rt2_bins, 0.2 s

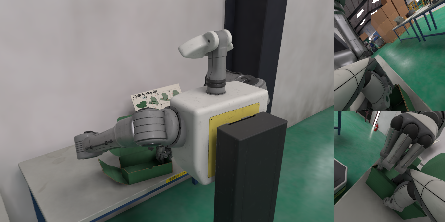R 570 -107 829, 0 0 -100, -1 100 0, 6, tips 17 41 134, 25 64 135, 6 62 134, -11 59 131. L 502 -92 893, 2 -20 -98, 15 97 -20, 0, tips 23 -48 87, 19 -49 134, 6 -47 80, -11 -43 72. Base. Camera -629 612 1726, 79 -48 -39, -53 -84 -3

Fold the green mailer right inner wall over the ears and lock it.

0 128 128 127 128 128 128 255 128 129 127 128 127 128 128 127 128 128 128 128 128 128 126 128 128 128 255 128 128 128 128 129 128 128 128 128 128 128 128 128 128 128
